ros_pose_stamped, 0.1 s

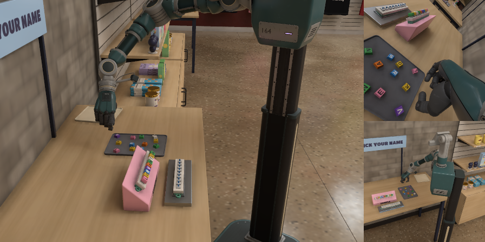R 404 -475 68, 0 0 -100, 80 60 0, 14, tips 17 26 107, 18 67 108, 7 43 74, -10 40 66, -21 39 60. Base. Camera 1329 456 678, -76 -51 -41, -56 83 2
pose: {position: {x: 0.4043, y: -0.4751, z: 0.0684}, orientation: {x: -0.445, y: -0.895, z: 0.000, w: 0.000}}
gripper: {position: 0.0140}
thumb: {thumb_x: 0.0172, thumb_y: 0.0264, thumb_z: 0.1066}
index: {index_x: 0.0176, index_y: 0.0673, index_z: 0.1079}
middle: {middle_x: 0.0066, middle_y: 0.0435, middle_z: 0.0739}
ring: {ring_x: -0.0099, ring_y: 0.0401, ring_z: 0.0658}
little: {little_x: -0.0215, little_y: 0.0388, little_z: 0.0596}
base: {forward: 0.0000, left: 0.0000, turn_left: 0.000}

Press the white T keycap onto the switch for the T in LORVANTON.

pose: {position: {x: 0.3865, y: -0.4596, z: 0.0735}, orientation: {x: -0.305, y: -0.952, z: 0.000, w: 0.001}}
gripper: {position: 0.0038}
thumb: {thumb_x: 0.0173, thumb_y: 0.0315, thumb_z: 0.1046}
index: {index_x: 0.0180, index_y: 0.0620, index_z: 0.1062}
middle: {middle_x: 0.0066, middle_y: 0.0438, middle_z: 0.0735}
ring: {ring_x: -0.0100, ring_y: 0.0401, ring_z: 0.0654}
little: {little_x: -0.0214, little_y: 0.0393, little_z: 0.0587}
base: {forward: 0.0001, left: 0.0000, turn_left: 0.000}
